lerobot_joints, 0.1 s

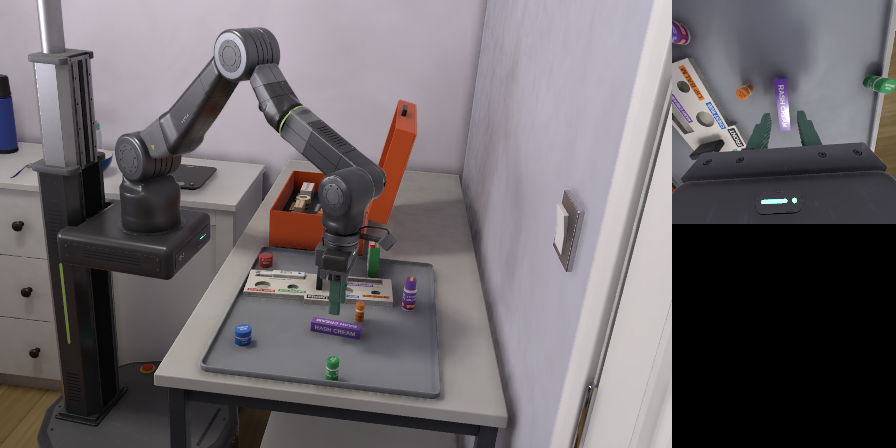R joints 25 56 58 0 66 -25, 610 -334 902, 0 0 -100, -2 -100 0, 37. Torso joints 457. Camera 800 -1412 1511, -17 91 -38, 98 21 6
{"j1.pos": 25.5, "j2.pos": 56.1, "j3.pos": 57.8, "j4.pos": 0.3, "j5.pos": 66.1, "j6.pos": -24.6, "grip.pos": 33, "t1.pos": 456.9}

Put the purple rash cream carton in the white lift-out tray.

{"j1.pos": 25.4, "j2.pos": 56.3, "j3.pos": 58.3, "j4.pos": 0.2, "j5.pos": 65.1, "j6.pos": -24.6, "grip.pos": 33, "t1.pos": 456.9}
